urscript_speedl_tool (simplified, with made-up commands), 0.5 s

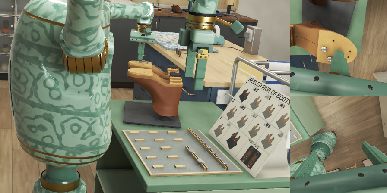R 143 270 1117, 0 100 0, 8 0 -100, 110. L 24 452 2175, -1 100 0, -100 -1 -1, 0. Base. Camera 702, 3 28 96, 99 -10 0

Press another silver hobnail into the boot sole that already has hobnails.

right: speedl(in_tool([0.000, 0.000, 0.000, 0.00, 0.00, 0.00]), a=5)
right: rq_move(0)
left: speedl(in_tool([-0.001, 0.000, 0.028, 0.00, 0.00, 0.00]), a=5)
left: rq_move(255)
set_base([0.000, 0.000, 0.000])
